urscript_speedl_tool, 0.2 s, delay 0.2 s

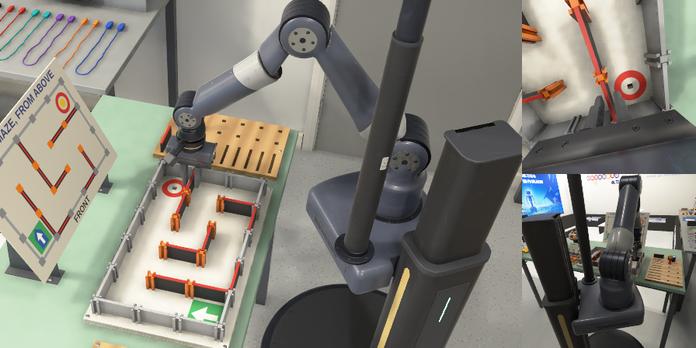R -98 1128 1165, 0 100 0, -98 0 21, 20. Base. Camera 1168, 5 68 73, 100 -7 0

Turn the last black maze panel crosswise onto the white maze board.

speedl(in_tool([-0.007, 0.007, -0.082, 0.00, 0.00, 0.00]), a=5)
rq_move(208)
set_base([0.000, 0.000, 0.00])
